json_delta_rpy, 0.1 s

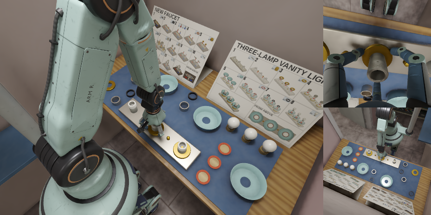R 269 16 51, 0 0 -100, 34 94 0, 70, tips 0 -42 146, 38 21 146, -38 21 146. Base. Camera 41 -279 743, 39 42 -82, 69 -72 -4

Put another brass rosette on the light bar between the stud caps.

{"arm": {"grip": 0.38, "thumb": {"thumb_x": 0.0, "thumb_y": -5.0, "thumb_z": 1.0}, "index": {"index_x": 7.6, "index_y": 4.0, "index_z": 2.1}, "middle": {"middle_x": -7.1, "middle_y": 4.0, "middle_z": 2.1}}}
